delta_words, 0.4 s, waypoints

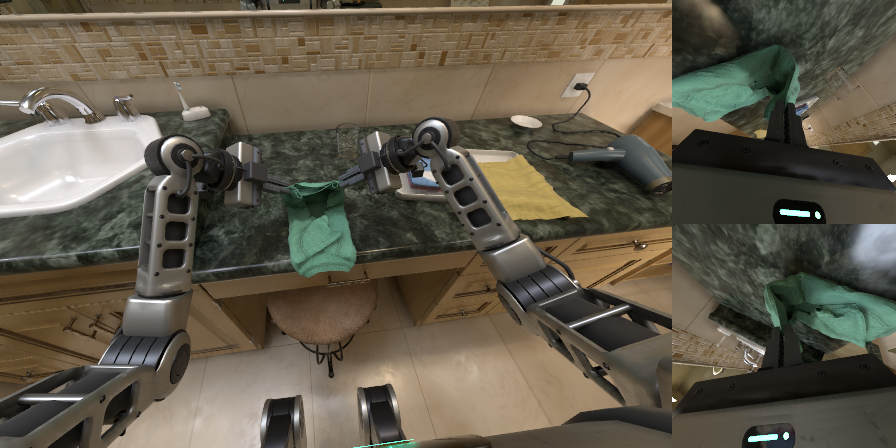R 21 325 425, -69 66 31, 21 58 -78, 4. L -117 326 402, 57 66 49, -3 -58 81, 3. Base. Head -6 48. Camera 432, 0 74 67, 100 0 0

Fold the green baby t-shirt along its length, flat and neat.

R right 5 down 8 near 35 tipaway 9 tipleft 1 close 1 L right 5 down 7 near 35 tipaway 9 tipleft 2 close 1 B500500500 E500499
